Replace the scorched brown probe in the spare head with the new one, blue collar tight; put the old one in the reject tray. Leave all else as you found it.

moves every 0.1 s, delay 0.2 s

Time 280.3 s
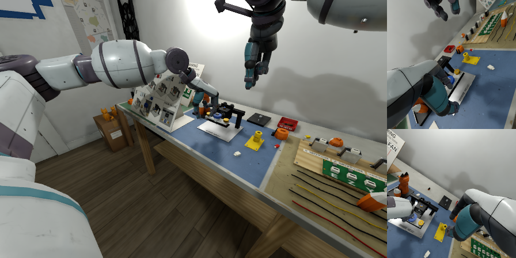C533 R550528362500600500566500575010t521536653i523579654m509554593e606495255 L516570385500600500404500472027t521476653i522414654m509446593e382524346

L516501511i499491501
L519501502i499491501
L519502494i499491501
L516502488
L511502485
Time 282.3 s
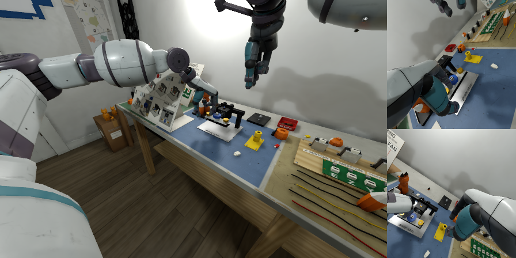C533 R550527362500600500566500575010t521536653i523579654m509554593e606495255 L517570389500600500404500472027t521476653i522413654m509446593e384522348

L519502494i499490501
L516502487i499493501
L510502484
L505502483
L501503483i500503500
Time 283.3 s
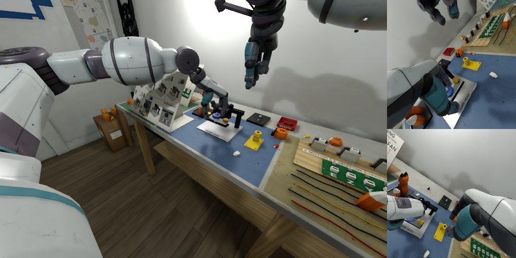C533 R550527362500600500566500575010t521536653i523579654m509554593e606495255 L524570381501600501404501472033t521476653i521401655m509446593e386520349

L479503511i499513499
L484503519i498509499
L491503520i499503499
L500501518i499497500
L506499517i499495500
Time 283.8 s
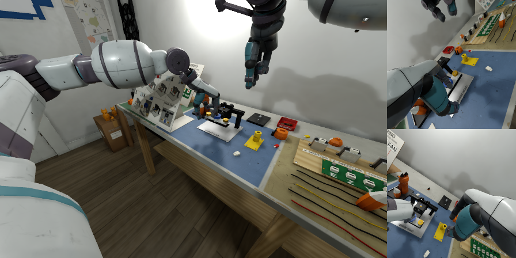C533 R550527362500600500566500575010t521536653i523579654m509554593e606495255 L516570384501600500404501472027t521477653i522413655m509446593e381524346

L512499513
L516500509i499493500
L519501501i499493501e515494508
L519502494i499491501e513496507
L515502488i499492501
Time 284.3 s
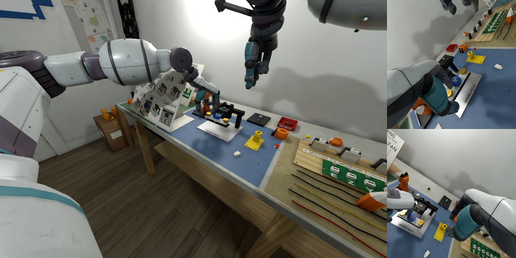C533 R550527362500600500566500575010t521536653i523579654m509554593e606495255 L520570391500600500404500471027t521476653i522412654m509446593e388520349

L510503485
L505503489i500499500
Li500502500
Li501504500
Li501505500
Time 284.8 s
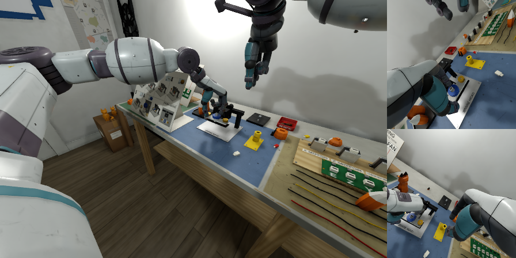C533 R550527362500600500566500575010t521536653i523579654m509554593e606495255 L525570387500600501404501471032t521476653i521402655m509446593e390519351

L499503498i501506500
L499503493i501506500
L498503486i501507500
L494503480i501508499
L489503479i501510499
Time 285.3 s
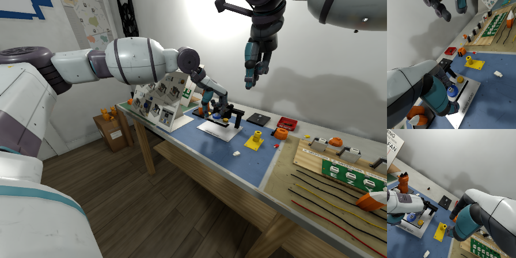C533 R550528362500600500566500575010t521536653i523579654m509554593e606495255 L525570384501600500404501472032t521476653i521402655m509446593e389519350

L481501487i501510499
L475499498i501512499
R499500501 L478501512i500510499
L487505520i499501500
L498505525i499496500
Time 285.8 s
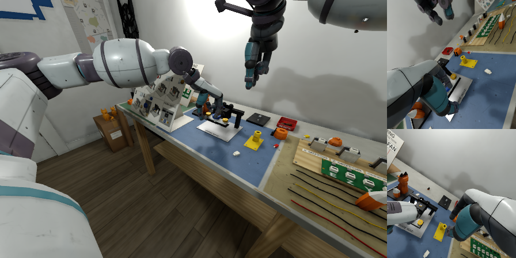C533 R550527362500600500566500575010t521536653i523579654m509554593e606495255 L517570381501600501404501472027t521476653i522413654m509446593e382523346

L506501527i499494500
L517495521i499491501e520492511
L526493511i498489501e524488512
L523499494i499493501
L513505482i500499500
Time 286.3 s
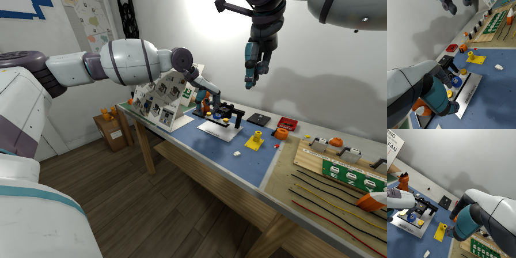C533 R550527362500600500566500575010t521536653i523579654m509554593e606495255 L522570391500600500404500472029t521476653i522408654m509446593e388520350

L503505478
L499502480i501504500
L495502479i501507500
L493503480i501508500
L499500488499499501500i501510500
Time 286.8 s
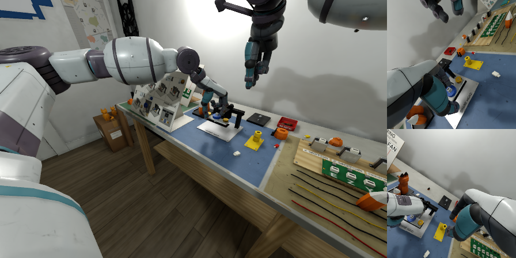C533 R550527362500600500566500575010t521536653i523579654m509554593e606495255 L525570382501600501404501471033t521476653i521401655m509446593e388519350

L507495500499497501500i501512499
L513494513499496501500
L515499520500496500500
L510507520500496500500i500497500
L504512515500496500500i499496500
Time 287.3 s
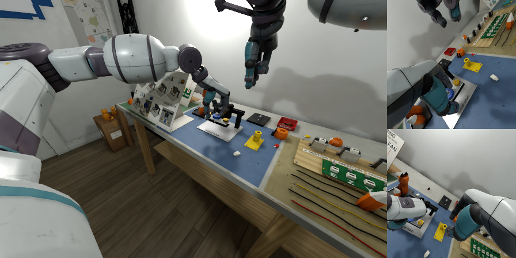C533 R550527362500600500566500575010t521536653i523579654m509554593e606495255 L528569384500600500406500467027t521476653i522413654m509446593e392516351

L499510508
L499506502i500498500
L500502500
hold
hold
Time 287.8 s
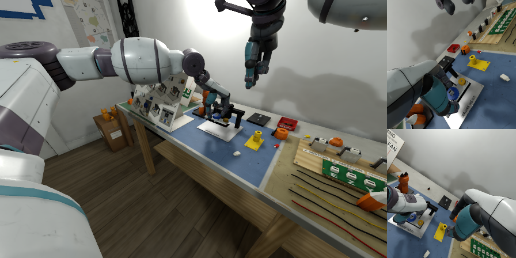C533 R550527362500600500566500575010t521536653i523579654m509554593e606495255 L529573387500600500407500464029t521476653i522409654m509446593e393516352

Lt500496500i500502500
Lt500493500i500505500
Lt500490500i501508501
Lt500489500i501510501
Lt500498500i500501500
Lt501490497i501509497m500500497
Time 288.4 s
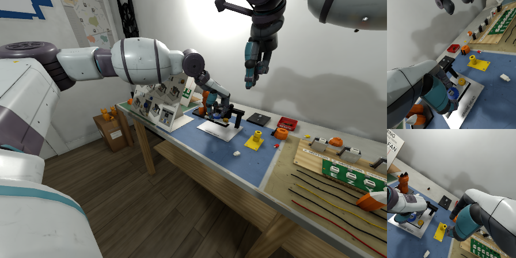C533 R550527362500600500566500575010t521536653i523579654m509554593e606495255 L529573388500600500407500464020t521470654i523414655m509446593e393516352

Lt502482494i503518494m500501496
Lt502479494i503521494
L500499500500505500500t502477494i504522494m500500496e499505501
L500499500500516500500i503522494m500500496
L500500500500524500500m500500496
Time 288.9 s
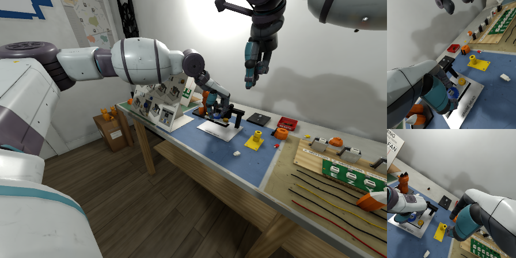C533 R550527362500600500566500575010t521536653i523579654m509554593e606495255 L529573388500600500406500466018t522468653i523415654m509446589e393517352

L500499499500527500500m500500496
L500499499500522500500t500485496i502516496m500500496
Lt500483496i503518496m500500496
Lt499481495i503520495m500500496
Lt499478494i504523494m500499497
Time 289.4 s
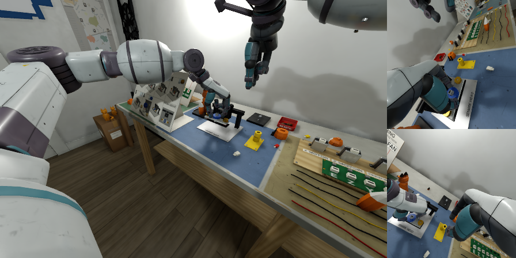C533 R550527362500600500566500575010t521536653i523579654m509554593e606495255 L529573388500600500400500501017t524468653i522414654m509446582e396519354

hold
L500500500500501500500t499489498i502512498
L500499500t500501500i500499500m500501501
hold
L500499499i500499500
Lt500501500m500500501
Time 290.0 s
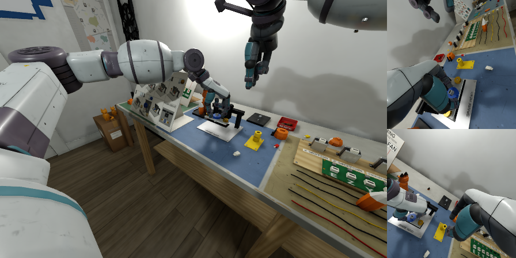C533 R550527362500600500566500575010t521536653i523579654m509554593e606495255 L529573388500600500400500501019t524469653i522413655m509446580e396519354

L500499500i500499500
L500495500t500505500i499495500m500500501
L500488500t498506500i499494500m500500506
L497477499i499496500m500500508
L491467498i500499500m500500508
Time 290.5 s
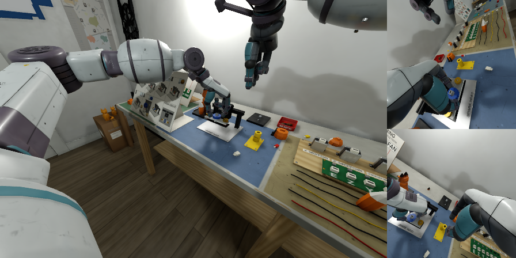C533 R550527362500600500566500575010t521536653i523579654m509554593e606495255 L529570387500600500400500501026t524473653i522408655m509446582e396518354

L479465495t499501500i500501500m500499506
L465471491
L454479488m500499503e465515483
L450482488e464521482
L455485490
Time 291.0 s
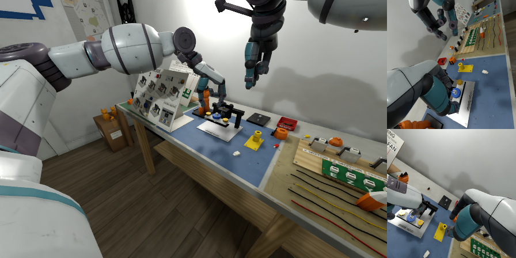C533 R550527362500600500566500575010t521536653i523579654m509554593e606495255 L516555384501600501400501501029t522476653i522408655m509446592e386519348

L465488492
L476492494
L486496496
L493498498
hold
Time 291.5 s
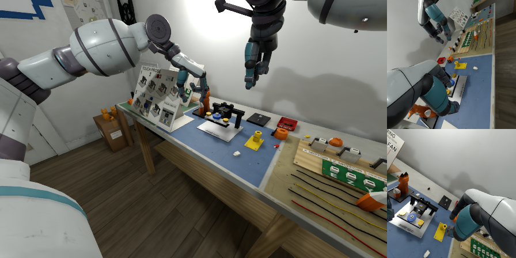C533 R550527362500600500566500575010t521536653i523579654m509554593e606495255 L500550381501600501400501501030t522476653i522408655m509445593e374527342

hold
hold
hold
hold
hold
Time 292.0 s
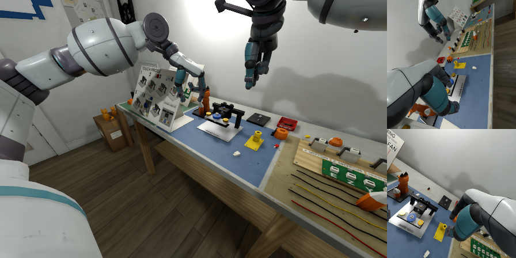C533 R550527362500600500566500575010t521536653i523579654m509554593e606495255 L499550380500600500400500501030t522476653i522408655m509445593e374527341

hold
hold
hold
hold
hold
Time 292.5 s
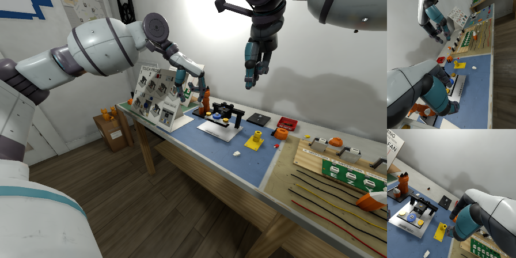C533 R550527362500600500566500575010t521536653i523579654m509554593e606495255 L499550380500600500400500501030t522476653i522408655m509445593e374527341

done
